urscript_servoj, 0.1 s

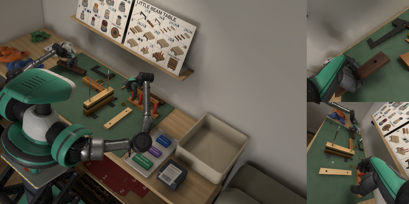R joints 100 47 -58 91 101 -86 -17, 539 -145 1091, 0 0 -100, 45 89 0, 52, tips 15 13 124, 21 80 125, 4 80 125, -13 81 122, -27 83 110. L joints 67 56 -41 67 59 -63 11, 656 480 875, 0 0 -100, -99 -17 0, 32, tips 16 -24 124, 21 -71 125, 4 -71 125, -13 -71 121, -27 -68 109. Torso joints 192. Base. Camera -521 -910 2232, 64 37 -67, 60 -79 14
servoj([1.7382, 0.8203, -1.0059, 1.5900, 1.7660, -1.5026, -0.2882]) # right
rq_move(116) # right
set_thumb([0.015, 0.013, 0.124]) # right
set_index([0.021, 0.080, 0.125]) # right
set_middle([0.004, 0.080, 0.125]) # right
set_ring([-0.013, 0.081, 0.122]) # right
set_little([-0.027, 0.083, 0.110]) # right
servoj([1.1724, 0.9860, -0.7218, 1.1712, 1.0239, -1.1065, 0.1979]) # left
rq_move(169) # left
set_thumb([0.016, -0.024, 0.124]) # left
set_index([0.021, -0.071, 0.125]) # left
set_middle([0.004, -0.071, 0.125]) # left
set_ring([-0.013, -0.071, 0.121]) # left
set_little([-0.027, -0.068, 0.109]) # left
set_torso([0.192])
set_base([0.000, 0.000, 0.0000])

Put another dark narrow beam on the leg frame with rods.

servoj([1.7371, 0.8203, -1.0063, 1.5898, 1.7658, -1.5018, -0.2887]) # right
rq_move(115) # right
set_index([0.021, 0.081, 0.125]) # right
set_ring([-0.013, 0.080, 0.122]) # right
set_little([-0.027, 0.083, 0.109]) # right
servoj([1.1956, 0.9903, -0.7381, 1.1701, 1.0330, -1.1165, 0.1982]) # left
rq_move(208) # left
set_thumb([0.015, -0.044, 0.119]) # left
set_index([0.020, -0.057, 0.122]) # left
set_middle([0.004, -0.065, 0.123]) # left
set_ring([-0.013, -0.069, 0.121]) # left
set_base([0.000, 0.000, -0.0004])
